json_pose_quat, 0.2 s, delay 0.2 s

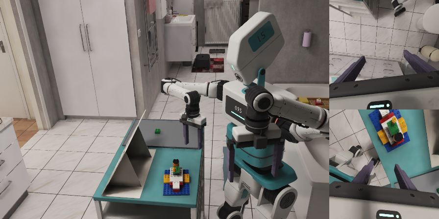R 302 -149 160, 0 0 -100, 42 -91 0, 70. L 420 421 400, 0 0 -100, -94 34 0, 128. Base. Camera 971 1015 1016, -37 -82 -44, -90 43 -6
{"right": {"position": [0.302, -0.149, 0.160], "rotation": [0.001, 0.977, 0.214, -0.003], "gripper": 0.070}, "left": {"position": [0.420, 0.421, 0.400], "rotation": [0.001, -0.575, 0.818, 0.001], "gripper": 0.128}, "base": [0.000, 0.000, 0.000]}

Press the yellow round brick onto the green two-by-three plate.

{"done": true}
